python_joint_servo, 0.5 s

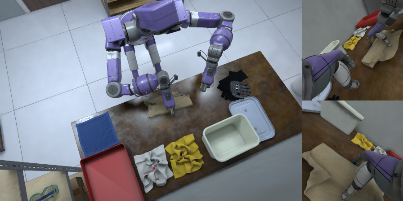R joints 102 21 -72 112 34 -100 76, 531 9 17, 1 0 -100, 100 0 1, 96, tips 15 -10 124, 24 104 125, 6 104 125, -10 40 66. L joints 106 77 -60 125 79 -61 19, 499 230 103, 7 -4 -100, -86 50 -8, 45, tips 15 -17 124, 24 -77 126, 7 -76 126, -10 -40 66. Torso joints 265. Base. Camera 883 -234 1200, -33 11 -94, 33 94 0
right.servo_j([1.786, 0.375, -1.253, 1.961, 0.597, -1.740, 1.328])
right.gripper.move(0.096)
right.move_thumb(0.015, -0.010, 0.124)
right.move_index(0.024, 0.104, 0.125)
right.move_middle(0.006, 0.104, 0.125)
right.move_ring(-0.010, 0.040, 0.066)
left.servo_j([1.844, 1.340, -1.043, 2.183, 1.375, -1.069, 0.339])
left.gripper.move(0.045)
left.move_thumb(0.015, -0.017, 0.124)
left.move_index(0.024, -0.077, 0.126)
left.move_middle(0.007, -0.076, 0.126)
left.move_ring(-0.010, -0.040, 0.066)
torso.move(0.265)
base.move(0.000, 0.000, 0.000)

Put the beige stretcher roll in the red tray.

right.gripper.move(0.083)
right.move_thumb(0.015, 0.000, 0.124)
right.move_index(0.024, 0.096, 0.126)
right.move_middle(0.006, 0.097, 0.125)
left.move_index(0.024, -0.076, 0.125)
left.move_ring(-0.010, -0.040, 0.067)
